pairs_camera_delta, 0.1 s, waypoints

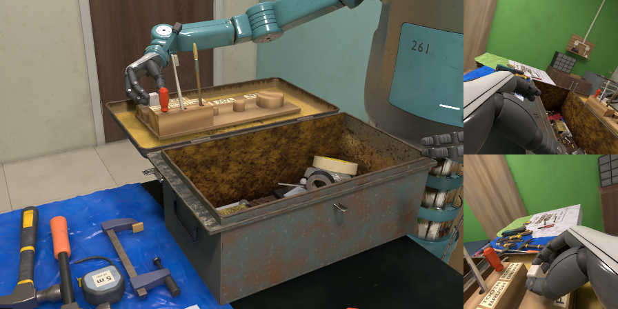R -183 -135 1071, 41 78 -47, -87 18 -46, 18, tips 15 30 124, 21 62 125, 4 63 125. L 351 -23 755, -61 3 80, 78 -16 60, 96, tips 15 12 123, 21 -106 124, 4 -106 125. Base. Camera 1321, 2 -89 -45

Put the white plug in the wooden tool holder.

R: position x=+0 y=+5 z=+3 rotation rx=-0.2 ry=-0.1 rz=+0.2 grip=-14 thumb thumb_x=+3 thumb_y=+21 thumb_z=-7 index index_x=-1 index_y=-14 index_z=-5 middle middle_x=+0 middle_y=-7 middle_z=-3 | L: position x=+0 y=+1 z=+0 | base forward=+1 left=-1 turn_left=+0.0
